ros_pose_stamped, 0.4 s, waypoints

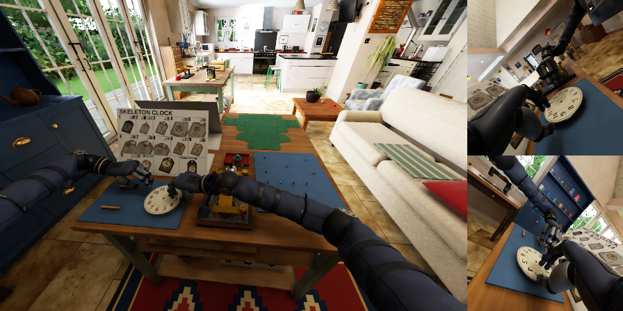R 483 228 60, 12 48 -87, 22 84 50, 15, tips 15 32 124, 23 62 125, 6 62 126, -10 40 66, -21 39 60. L 524 372 60, 4 -50 -87, -7 86 -50, 29, tips 15 -24 124, 24 -69 126, 6 -68 125, -10 -40 66, -22 -39 59. Base. Camera 137 6 512, 80 5 -60, 6 -100 0
right_pose: {position: {x: 0.4830, y: 0.2275, z: 0.0603}, orientation: {x: 0.121, y: 0.958, z: 0.257, w: 0.032}}
right_gripper: {position: 0.0151}
right_thumb: {thumb_x: 0.0154, thumb_y: 0.0315, thumb_z: 0.1243}
right_index: {index_x: 0.0235, index_y: 0.0618, index_z: 0.1253}
right_middle: {middle_x: 0.0060, middle_y: 0.0616, middle_z: 0.1255}
right_ring: {ring_x: -0.0096, ring_y: 0.0403, ring_z: 0.0663}
right_little: {little_x: -0.0214, little_y: 0.0391, little_z: 0.0596}
left_pose: {position: {x: 0.5239, y: 0.3724, z: 0.0604}, orientation: {x: -0.040, y: 0.965, z: -0.259, w: 0.010}}
left_gripper: {position: 0.0294}
left_thumb: {thumb_x: 0.0148, thumb_y: -0.0243, thumb_z: 0.1242}
left_index: {index_x: 0.0237, index_y: -0.0691, index_z: 0.1256}
left_middle: {middle_x: 0.0062, middle_y: -0.0685, middle_z: 0.1251}
left_ring: {ring_x: -0.0098, ring_y: -0.0399, ring_z: 0.0658}
left_little: {little_x: -0.0215, little_y: -0.0393, little_z: 0.0594}
base: {forward: 0.0000, left: 0.0000, turn_left: 0.000}

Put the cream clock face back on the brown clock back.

right_pose: {position: {x: 0.4830, y: 0.2275, z: 0.0503}, orientation: {x: 0.121, y: 0.958, z: 0.257, w: 0.032}}
right_gripper: {position: 0.0153}
right_thumb: {thumb_x: 0.0153, thumb_y: 0.0314, thumb_z: 0.1243}
right_index: {index_x: 0.0236, index_y: 0.0613, index_z: 0.1249}
right_middle: {middle_x: 0.0062, middle_y: 0.0618, middle_z: 0.1246}
right_ring: {ring_x: -0.0096, ring_y: 0.0404, ring_z: 0.0664}
right_little: {little_x: -0.0212, little_y: 0.0387, little_z: 0.0599}
left_pose: {position: {x: 0.5221, y: 0.3703, z: 0.0504}, orientation: {x: -0.040, y: 0.965, z: -0.259, w: 0.010}}
left_gripper: {position: 0.0170}
left_thumb: {thumb_x: 0.0148, thumb_y: -0.0306, thumb_z: 0.1242}
left_index: {index_x: 0.0237, index_y: -0.0617, index_z: 0.1257}
left_middle: {middle_x: 0.0061, middle_y: -0.0620, middle_z: 0.1252}
left_ring: {ring_x: -0.0098, ring_y: -0.0405, ring_z: 0.0652}
left_little: {little_x: -0.0213, little_y: -0.0393, little_z: 0.0595}
